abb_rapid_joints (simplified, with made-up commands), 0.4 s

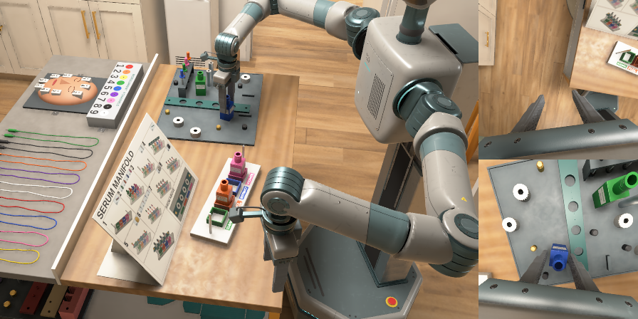R joints 74 64 -84 118 -100 86 -89, 505 -356 70, 0 0 -100, -59 -81 0, 56. L joints 104 70 -89 95 -84 103 -154, 554 519 277, 0 0 -100, 0 -100 0, 71. Torso joints 759. Base. Camera 754 1086 1181, -15 -71 -69, -98 19 2
T_ROB_R: MoveAbsJ [74.3,64.0,-84.0,118.4,-100.1,86.1,-89.5], v10, fine, tool0;
T_ROB_R: g_MoveTo 55.8;
T_ROB_L: MoveAbsJ [103.7,70.2,-88.9,95.1,-84.0,103.4,-154.3], v10, fine, tool0;
T_ROB_L: g_MoveTo 70.6;
Set_torso [758.9];
Set_base [0.0,0.0,0.0];

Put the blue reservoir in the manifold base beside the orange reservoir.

T_ROB_R: MoveAbsJ [73.9,64.0,-84.1,118.4,-100.6,85.7,-89.9], v10, fine, tool0;
T_ROB_R: g_MoveTo 34.7;
